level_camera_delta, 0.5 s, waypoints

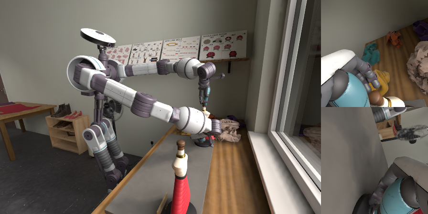R 265 525 994, 31 74 60, -88 -1 47, 0, tips 19 49 152, 26 65 155, 9 55 85. L 302 239 1024, 0 100 -1, -4 -1 -100, 40, tips 22 -28 153, 34 -88 154, 9 -88 154. Base. Camera 1378, -1 25 97, 100 4 0

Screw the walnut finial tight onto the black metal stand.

R499510501499500500500t501502500i501499500m500500500 L501502501501500500496t500496500i500501500m500502500 B500500500
